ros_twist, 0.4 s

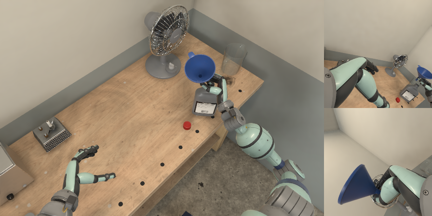R 550 -443 309, 93 33 16, 27 -91 30, 6, tips 14 32 124, 16 61 126, 7 43 69, -10 41 61. L 518 61 353, -12 -86 -49, -99 14 0, 88, tips 15 5 125, 21 -98 126, 4 -98 125, -12 -99 122. Camera 208 134 1043, 39 -40 -83, -70 -71 1

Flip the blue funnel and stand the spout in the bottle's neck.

right_twist: {linear: {x: -0.030, y: -0.124, z: -0.014}, angular: {x: 0.57, y: 0.16, z: -0.09}}
right_gripper: {position: 0.000}
right_thumb: {thumb_x: 0.000, thumb_y: 0.000, thumb_z: 0.000}
right_index: {index_x: 0.000, index_y: 0.000, index_z: 0.000}
right_middle: {middle_x: 0.000, middle_y: 0.000, middle_z: 0.000}
right_ring: {ring_x: 0.000, ring_y: 0.000, ring_z: 0.000}
left_twist: {linear: {x: 0.000, y: 0.000, z: 0.000}, angular: {x: 0.00, y: 0.00, z: 0.00}}
left_gripper: {position: 0.088}
left_thumb: {thumb_x: 0.000, thumb_y: 0.000, thumb_z: 0.000}
left_index: {index_x: 0.000, index_y: 0.000, index_z: 0.000}
left_middle: {middle_x: 0.000, middle_y: 0.000, middle_z: 0.000}
left_ring: {ring_x: 0.000, ring_y: 0.000, ring_z: 0.000}
